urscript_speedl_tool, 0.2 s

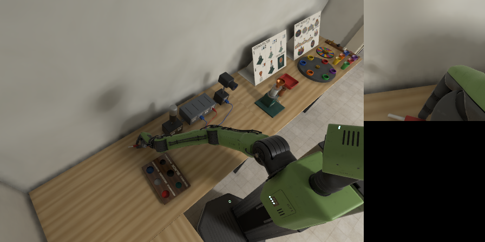R -195 1088 571, -56 82 -13, -24 -1 97, 3, tips 16 33 124, 16 57 126, 6 45 64, -10 42 58. Base. Camera 1130, 5 82 57, 100 -6 0

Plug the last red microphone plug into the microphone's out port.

speedl(in_tool([0.015, -0.036, -0.048, -0.03, 0.07, 0.19]), a=5)
rq_move(254)
set_thumb([0.000, 0.000, 0.000])
set_index([0.000, 0.000, 0.000])
set_middle([0.000, 0.000, 0.000])
set_ring([0.000, 0.000, 0.000])
set_base([0.000, 0.000, 0.00])
